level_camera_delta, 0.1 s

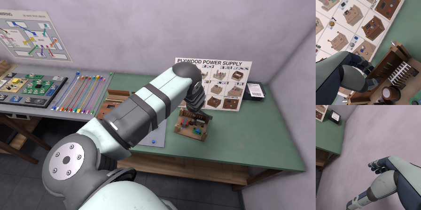R 520 216 -184, 0 100 0, 69 0 73, 81, tips 13 -10 103, 18 89 104, 3 90 105, -11 90 102. L 210 700 485, 1 100 -4, -39 -3 -92, 15, tips 12 -25 105, 19 -53 105, 5 -53 105, -8 -34 54. Base. Head 43 52. Camera 765, 0 79 62, 100 0 0

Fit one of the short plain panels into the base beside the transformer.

R500500500 L500497500500500500499t500501500i500500500m500500500r500500500 B500500500
